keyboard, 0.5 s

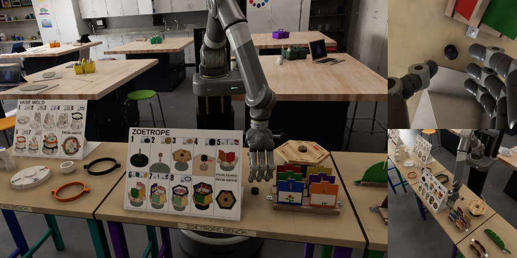R 192 587 897, -6 99 -13, 11 -12 -99, 42, tips 0 -34 176, 30 31 178, 0 31 178, -30 31 178. Base. Camera 673, -3 40 91, 100 7 0

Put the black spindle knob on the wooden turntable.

> a4 f34 s4 thumb 0 -1 0 middle 0 1 -1 ring 0 1 0
